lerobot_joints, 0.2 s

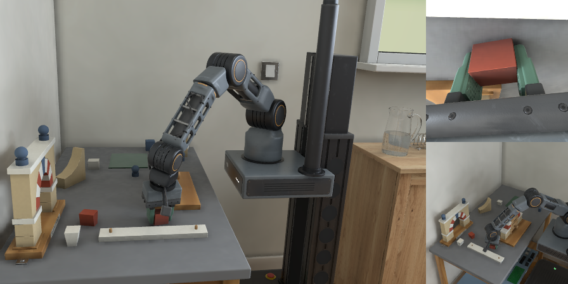R joints -44 52 84 -16 53 -49, 451 323 20, 6 -25 -97, 97 24 0, 40. Torso joints 466. Base. Camera 504 1375 510, -18 -95 -25, -98 17 5
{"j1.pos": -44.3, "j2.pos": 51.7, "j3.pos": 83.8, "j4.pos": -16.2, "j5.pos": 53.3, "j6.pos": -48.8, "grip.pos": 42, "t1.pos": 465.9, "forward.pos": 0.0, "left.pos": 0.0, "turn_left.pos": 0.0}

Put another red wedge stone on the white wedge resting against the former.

{"j1.pos": -44.3, "j2.pos": 51.7, "j3.pos": 83.7, "j4.pos": -16.2, "j5.pos": 53.3, "j6.pos": -48.8, "grip.pos": 0, "t1.pos": 465.9, "forward.pos": 0.0, "left.pos": 0.0, "turn_left.pos": 0.0}
